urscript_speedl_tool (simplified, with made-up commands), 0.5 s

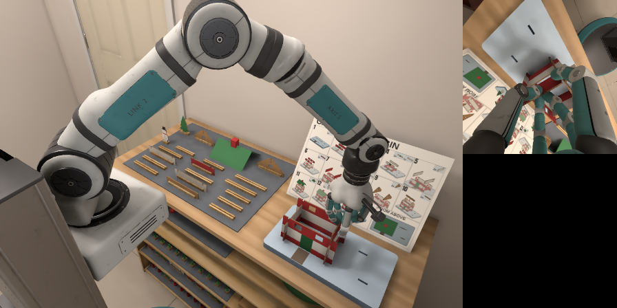R 292 623 550, 0 100 0, -79 0 61, 2, tips 0 -6 145, 41 -13 147, 6 8 146, -7 8 146, -41 -13 147. Base. Camera 1577, -1 59 81, 100 1 0

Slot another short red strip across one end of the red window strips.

speedl(in_tool([0.001, 0.004, 0.001, 0.00, 0.00, 0.00]), a=5)
rq_move(255)
set_thumb([0.000, 0.000, 0.000])
set_index([0.000, 0.000, 0.000])
set_middle([0.000, 0.000, 0.000])
set_ring([0.000, 0.000, 0.000])
set_little([0.000, 0.000, 0.000])
set_base([0.000, 0.000, 0.000])
